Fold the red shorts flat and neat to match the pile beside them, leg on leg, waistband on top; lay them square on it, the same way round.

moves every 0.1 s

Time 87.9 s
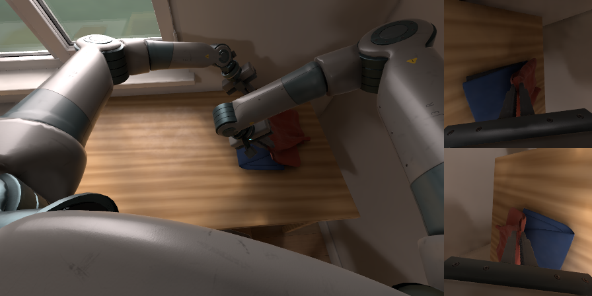C560 R541647335562577517423563494010e574551324 L537647389563577493577437506008e423571353

R483514497501500499500 L483514497500500498500
R483515497501500499500 L483514497
R484514497 L483515497
R483515497500500499500 L483514498500500499500
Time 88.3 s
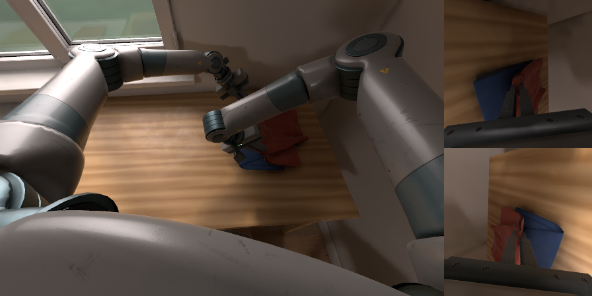C560 R535652335563576517424564494010e567557324 L531652388565576494576436506008e418575351

R484515497500500499500 L483514497500500499500
R484515497 L484514497
R485514497500499499500 L485514498501500498500
R486513497 L486514498
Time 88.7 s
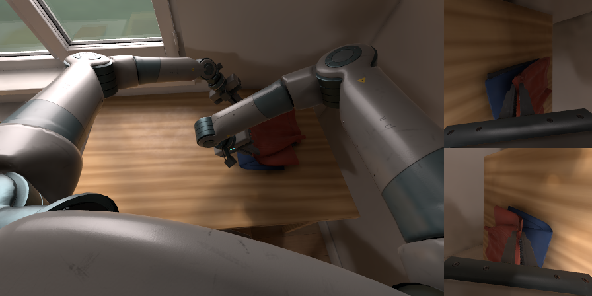C560 R530658334564575517425566494010e560562324 L525658388566575494575434506008e413579348

R487513497500500499500 L487513498
R487512498501500499500 L487512498500500499500
R489512498 L489511498
R490510498 L490509498e497507497
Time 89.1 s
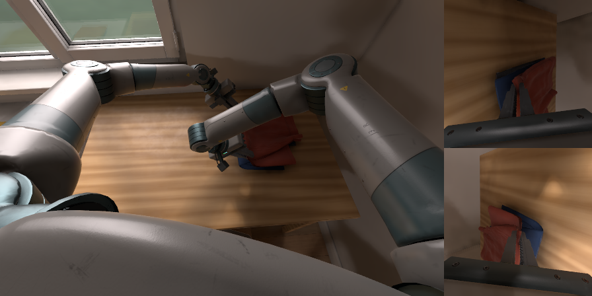C560 R526662334565574517426567494010e554567324 L521662388567574494574433506008e410583346

R492508498500500499500 L492507498e499505498
R495505498 L495504498e500503499
Le501503499
hold
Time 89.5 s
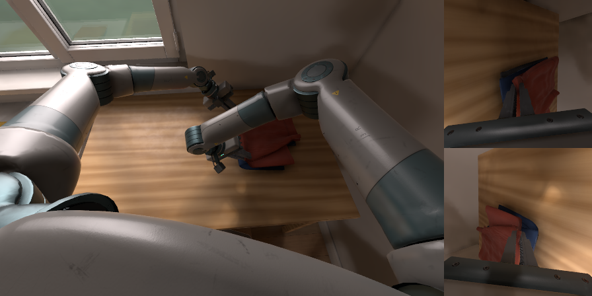C560 R524664334566573517426567494010e551569323 L519664387567574494574433506008e409584345

hold
hold
hold
hold
R501499498
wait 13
L499499499500500499500
R499500498 L498500499
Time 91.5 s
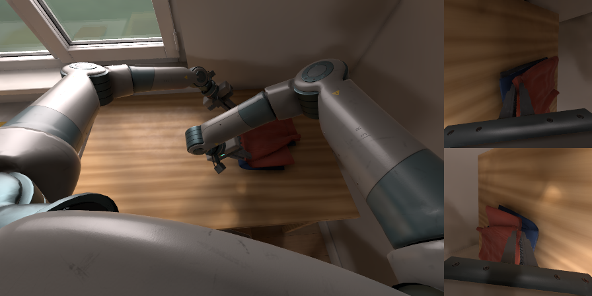C560 R524664334566573517426567494010e551569323 L519664387567574493574433506008e409584345

R497501498500500499500 L497502498501500499500
R495503497 L496502497501500498500
R495503496500500498500 L495503497
R495503496 L494503497500500498500
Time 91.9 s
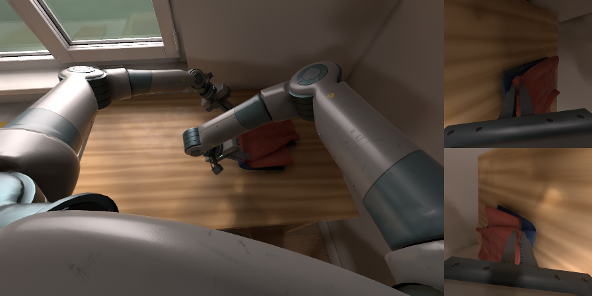C560 R522666333567572517427569494010e549571323 L517666387569572494572431506008e407586344

R495502497501500498500 L496502497
R497502498501500499510 L497502498500500499512
R500499498 L501499499
R504496498500500500517 L503496499500500500514
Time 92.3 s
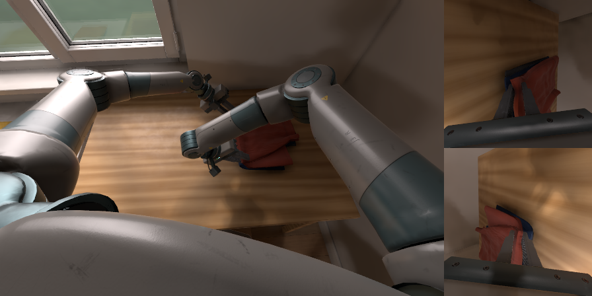C560 R521666332568571518428570494031e547572322 L517666387570571494572430506032e406587343

R506494499 L506493499
R507493500500500500512 L507493499500500500512
R507493500 L507493499
R506493500 L507493499
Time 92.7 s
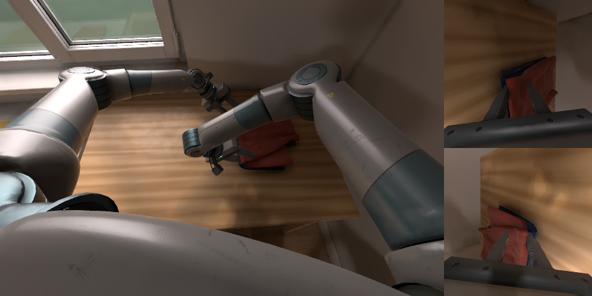C560 R523664333568571518428570494044e549570323 L518664387570571494571430506044e407586344

hold
R503497499
hold
R501499499
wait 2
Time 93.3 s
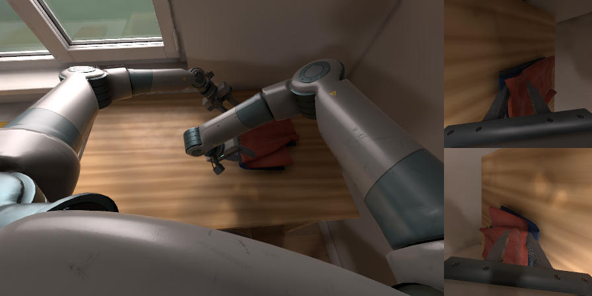C560 R524663333568571518429570494044e550569323 L519664387570571494571430506044e407586344

hold
hold
L502498498
L503498498
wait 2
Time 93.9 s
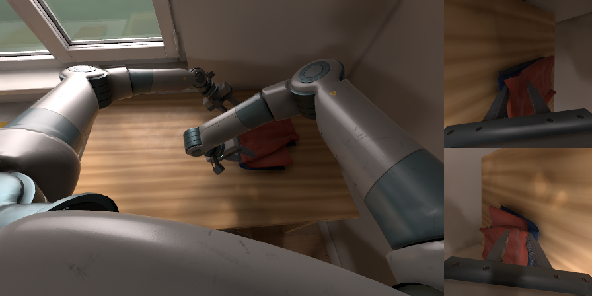C560 R524663333568571518429570494044e550569323 L520663387570571494571430506044e408586344

hold
R499499499500500501500 L499498499500500501500
R497498498 L497497499
R495496498500500503500 L494496498500500503500
R492494498500500504500 L491495497500500504500
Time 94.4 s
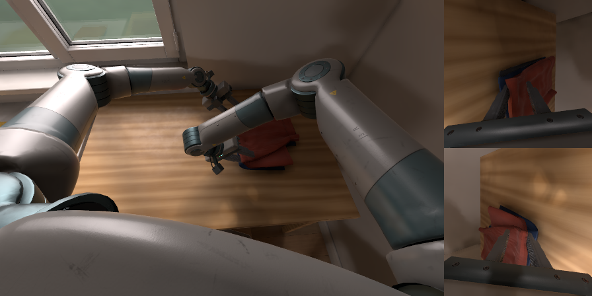C560 R523663333566573518427568494044e550569323 L518663387569573494573432506044e407585344

R489492498500500505500 L488492497500501505500
R486490497499500506500 L486490497499501506500
R485488497499500506500 L485487498499500507500
R485487498499500507500 L484487497499500507500
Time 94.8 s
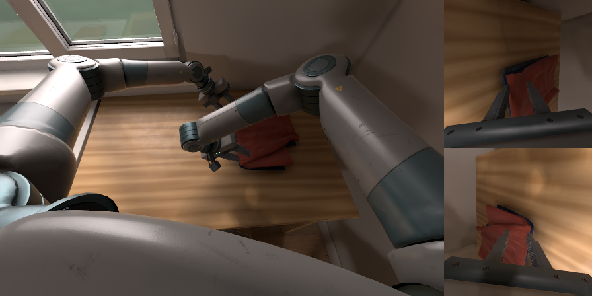C560 R518660332562577517423564494044e551567324 L514660386564577493577436506044e405579346

R485485498500500508500 L485485497500500508500e496477505
R485484498500500508500 L485483497500500508500e498476506
R486482497499500508500 L486481498499500509500
R487481497499500508500 L486481498499500509500
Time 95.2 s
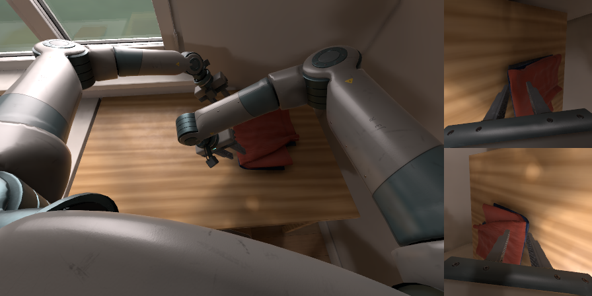C560 R512654332553583517417555493044e553563324 L508654386555583492583445507044e403571347

R488480498499500508500 L488480498499500508500
R489480498499500508500 L489480498499500508500
R491481498499500508500 L492480497499500507500
R493482498500500507500 L493481497499500507500
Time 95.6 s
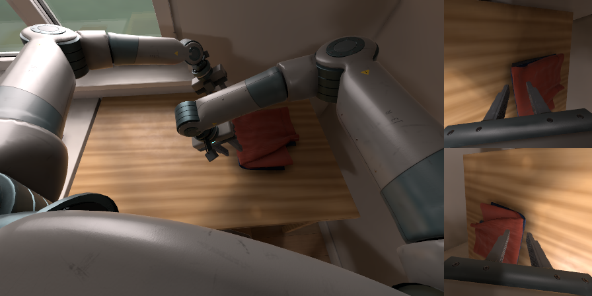C560 R508647331545588516412546492044e557559325 L504647385548588492588453508044e403563348

R495483498500500506500 L495483498500500506500
R496486498500500505500 L496486498500500505500
R498489499 L498489499500501504500
R499493499499500502500 L499492499
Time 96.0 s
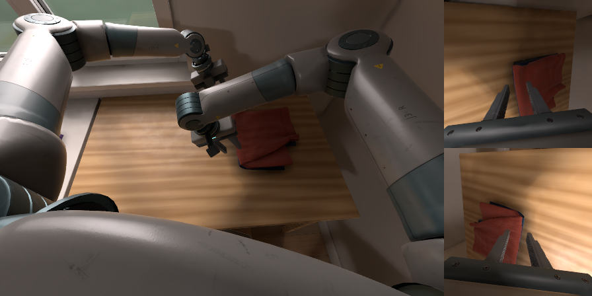C560 R507643331540590516409542492044e560556325 L503643385542590491591458507044e403559349

R500495499
L500497499500500501500
hold
hold
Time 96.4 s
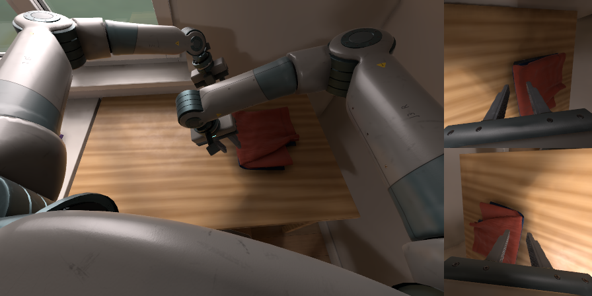C560 R507642331540591515409541492044e561555325 L502642385541591491591459507044e404558350

hold
R504499500
R509499503500501501497
R518499507500501502500e521495499
R526498512499500503500
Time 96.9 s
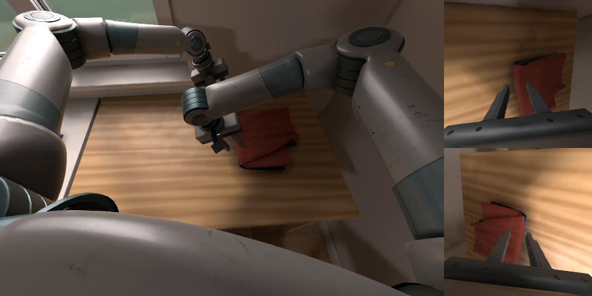C560 R509642333539591515409540493041e564554325 L502642385541591491591459507044e404558350

R535498516499500504500
R540498519498500505496
R546499521498500505500
R549500523498500506497
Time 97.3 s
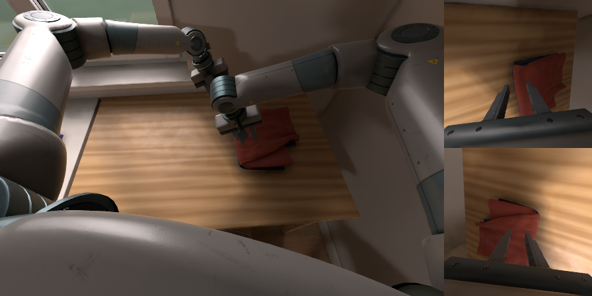C560 R524642340533593513406534492034e579552323 L502642385541591491591459507044e404558350

R552501525498501506500
R553502525498501506497
R553504525498501507500
R551506524498500507496
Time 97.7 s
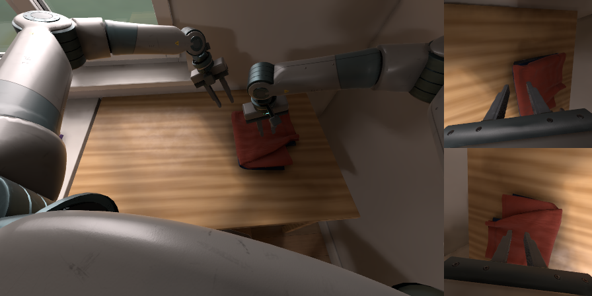C560 R543643349525596509404526492027e599552316 L502642385541591491591459507044e403558350

R548508523498500508500
R545510521498500507497e536504480
R542512519497501507500
R538514517497501507497
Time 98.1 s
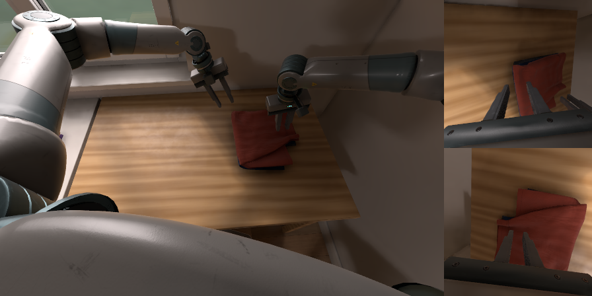C560 R558647357517598506402517491021e613553309 L502642385541591491591459507044e403558350

R533515514498501507500
R528516512498500507497
R523516510498500507500
R519517508498500507500
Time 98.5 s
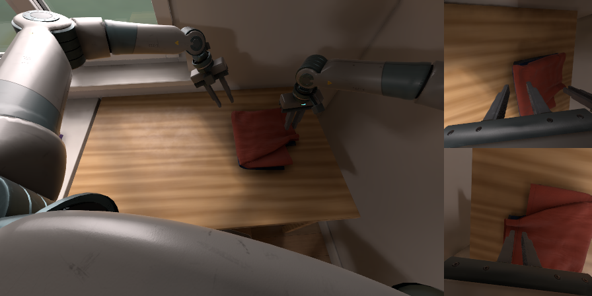C560 R567652361509600503401509491018e620557304 L502642385541591491591459507044e403558350

R516517506499501506500
R512515504499500505496
R508513503499500504500
R506511502499500503500
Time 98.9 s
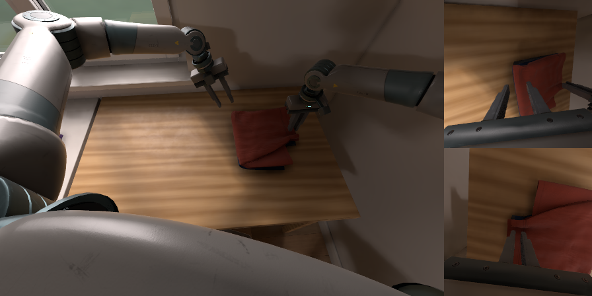C560 R572658363502600501400502492014e622562301 L502642385541591491591459507044e403558350

R504508500
R503506499500500501500
R501503498500500501500
R500502497
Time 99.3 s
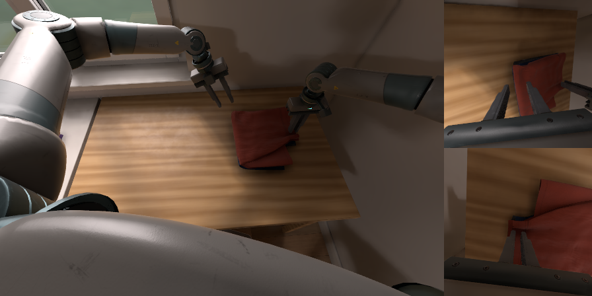C560 R573661363500600500400500492014e623564300 L502642385541591491591459507044e403558350

R500503496
R500504494
R501506491
R501507489
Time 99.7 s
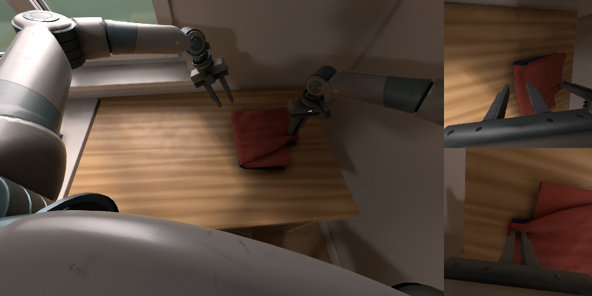C560 R573663361500600500400500492014e623565299 L502642385541591491591459507044e403558350

R501508488
R501509488
R501509489
R501510490
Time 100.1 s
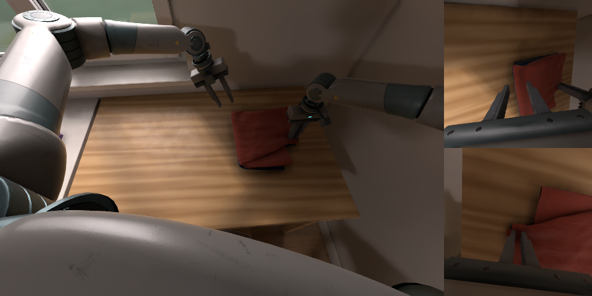C560 R573666358500600500400500492014e625566298 L502642385541591491591459507044e403558350

R501509493
R500508494
R500506496
R500505497
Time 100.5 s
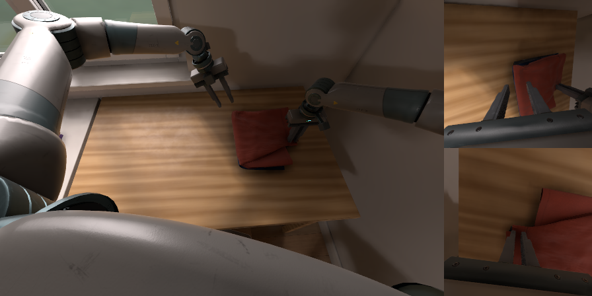C560 R574669356500600500400500492014e625568297 L502642385541591491591459507044e403558350

hold
R500501498
R500500498
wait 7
R500499499
R500497498
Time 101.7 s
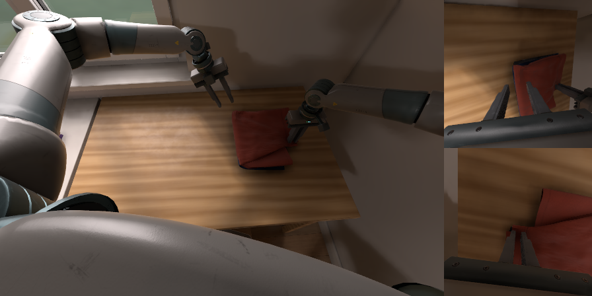C560 R574670356500600500400500492014e626569297 L502642385541591491591459507044e403558350

R500495498
R501493497
R501491497
R501488496
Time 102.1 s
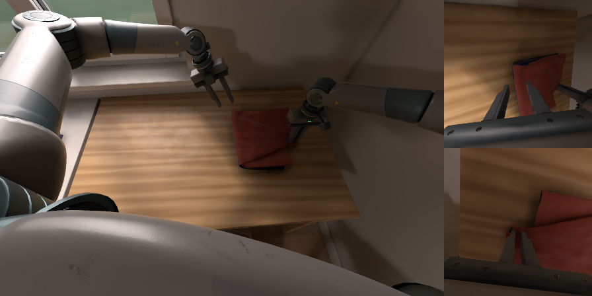C560 R574667355500600500400500492014e626568296 L502642385541591491591459507044e403558350

R501485497
R502482497
R502480497e503486500
R502479496e503485500
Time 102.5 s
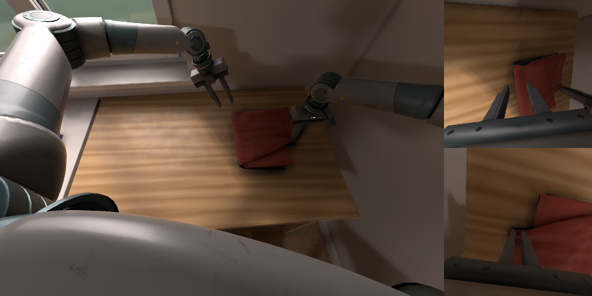C560 R574661354500600500400500492014e628564295 L502642385541591491591459507044e403558350

R502478496e503488499
R502478496e504489498
R502480496
R501482497
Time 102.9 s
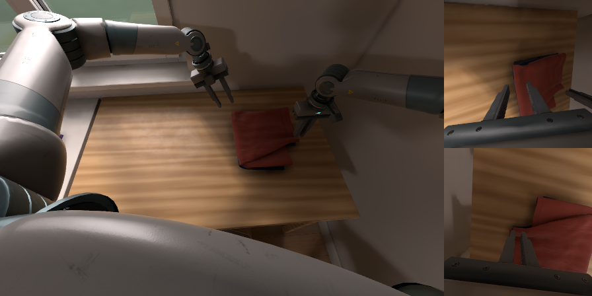C560 R575654353500600500400500492014e630559294 L502642385541591491591459507044e403558350

R501485497
R501489498
hold
hold
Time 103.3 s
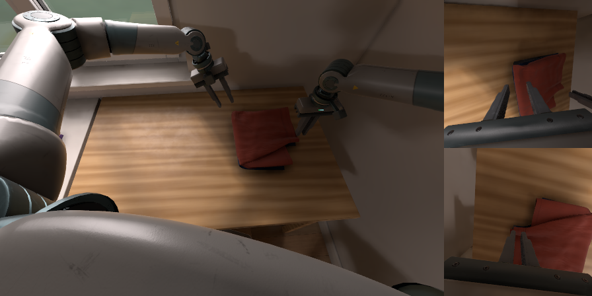C560 R575651353500600500400500492014e631557294 L502642385541591491591459507044e403558350

hold
hold
hold
R499499499
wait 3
R500498498500500500503 L499498498500500500503
R501495498500500500512 L497496497500500501508
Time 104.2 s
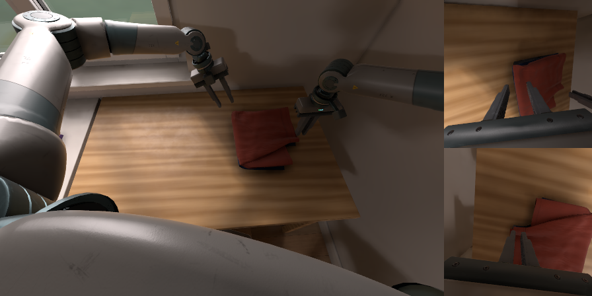C560 R575651353500600500400500492015e631557294 L502642385541591491591459507048e403558350

R502491496 L495493496
R504488495500500500513 L493491495500500502510
R505484493 L490489494500500503500
R507481492500500500515 L489486493500500504511
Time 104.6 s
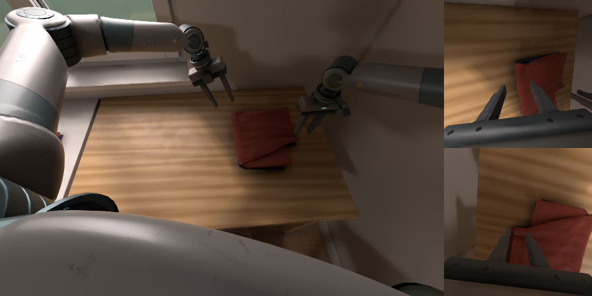C560 R576648352500600500400500492039e632555292 L500640384539592491592461507062e401556349

R508478491 L487484493499500504500
R508477490500500500517 L486483492499500504513e494485498
R508475490 L484482491499500505500
R509474489500500500517 L483481490500500505512
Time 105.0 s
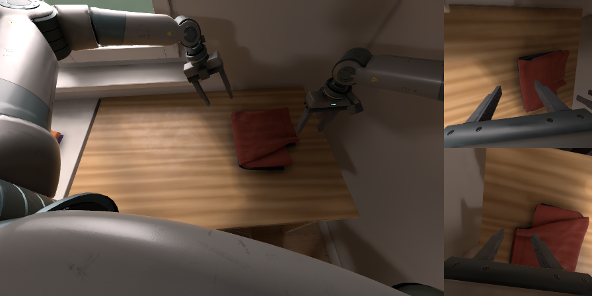C560 R579640349500600500400500492071e636551289 L495635382535593491594466508086e399551348

R509473490 L484480490500500505500
R509473489500500500515 L483480491499500505512
R509474490 L484481491499500505500
R509475490499500500513 L484482491499500505509
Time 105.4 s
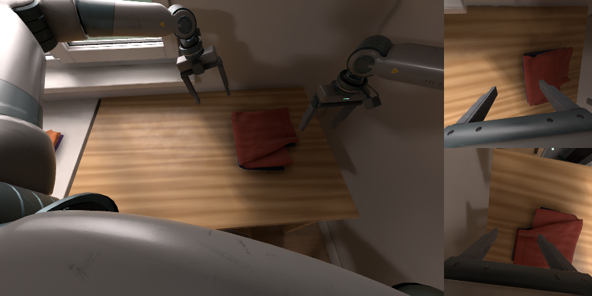C560 R582632346500600501400500492103e640546284 L490629379530595490595471508110e395545347

R508477490 L486483492500500505500
R507478491500500500509 L487484493500500504507
R506481492 L488487493499500504500
R505484493500501500503 L490489494499500503500
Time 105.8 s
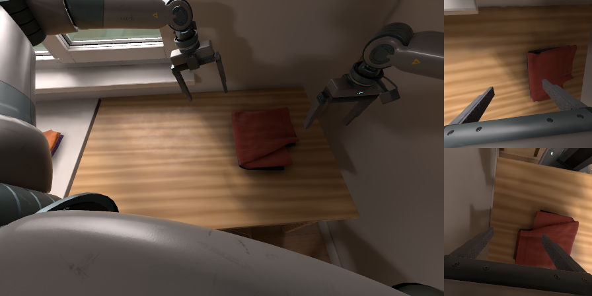C560 R585624343500600500400500492125e642543281 L484623377524597490597477508126e393541346

R504488495 L493492495
R503492497 L495494497
R501496498 L497496498500500501500
hold
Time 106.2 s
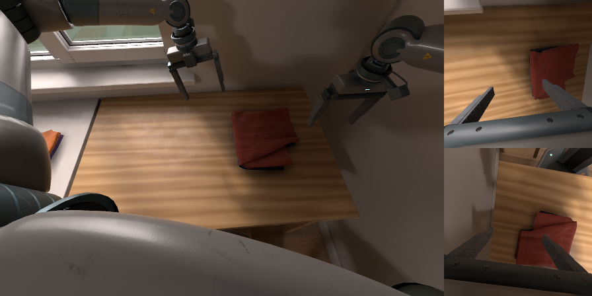C560 R586620342500600500400500492128e643541279 L482620376522597490597479508126e392540345

hold
hold
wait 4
L499500499
hold
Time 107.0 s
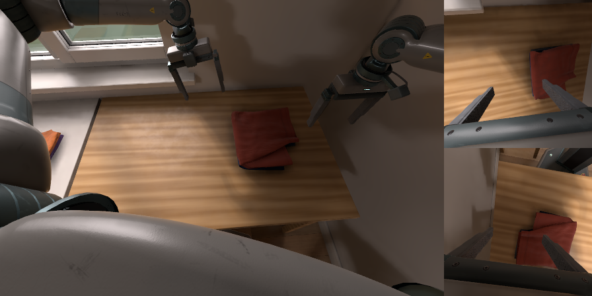C560 R586620342500600500400500492128e643541279 L482620376522597489597479508126e392540345

hold
hold
hold
hold
